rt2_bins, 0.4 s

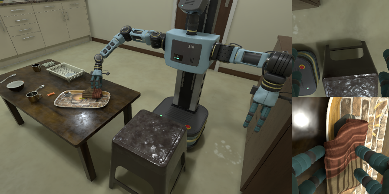R 436 -529 44, 59 32 -75, 65 37 67, 40, tips 19 -28 131, 19 28 131, -19 28 131, -19 -28 131. L 489 445 278, 0 0 -100, 100 -9 0, 112, tips 19 66 131, 19 -66 131, -19 -66 131, -19 66 131. Camera 1128 350 705, -69 -44 -57, -54 84 1

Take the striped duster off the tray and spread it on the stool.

0 128 128 131 128 128 128 177 128 132 128 128 124 128 128 124 128 128 132 128 128 128 128 128 128 128 0 128 128 128 128 128 128 128 128 128 128 128 128
